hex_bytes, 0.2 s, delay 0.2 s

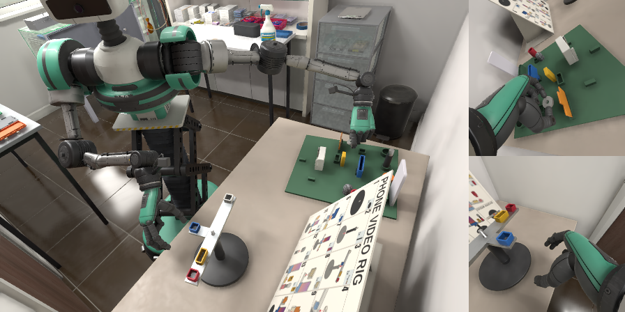R -248 639 403, 52 82 -25, -43 0 -90, 72, tips 15 3 124, 24 90 126, 6 91 125, -10 40 66, -21 39 60. L 349 679 747, -1 100 0, 23 0 97, 12, tips 18 -28 107, 17 -65 108, 6 -45 65, -10 -41 58, -22 -41 53. Base. Camera 721, -8 68 73, 99 12 0

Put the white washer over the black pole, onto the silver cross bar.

8008008008008008003F68008008008008008008008008008008008008008008008446FB7467FB7F57B3E8D7F680F80780080080080080180D7FE7FF80D800800800800800800
